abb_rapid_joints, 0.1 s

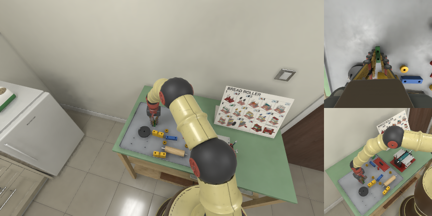R joints -18 42 31 71 0 36 25, 656 205 25, 0 0 -100, -12 -99 0, 13. Torso joints 349. Base. Camera 56 190 974, 61 -4 -79, -6 -100 0
MoveAbsJ [-18.1,41.5,31.2,70.8,-0.1,36.4,25.3], vmax, fine, tool0;
g_MoveTo 12.9;
Set_torso [349.4];
Set_base [0.0,0.0,0.0];

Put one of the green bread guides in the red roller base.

MoveAbsJ [-18.0,39.5,31.0,72.0,-0.1,37.4,25.2], vmax, fine, tool0;
g_MoveTo 0.2;
Set_base [0.2,-0.2,0.0];
